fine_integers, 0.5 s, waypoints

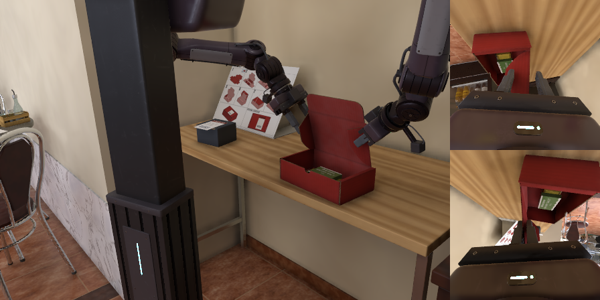R 343 -346 142, 45 62 -64, -89 38 -26, 7. L 414 -165 147, -3 -60 -80, 88 -39 26, 46. Base. Camera -666 -568 481, 79 51 -33, 53 -85 -6
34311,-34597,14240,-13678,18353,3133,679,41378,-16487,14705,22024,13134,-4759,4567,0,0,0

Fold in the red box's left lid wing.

34378,-34588,13957,-13593,18490,3042,0,40857,-19250,14193,20857,12014,-6971,576,1,-8,1
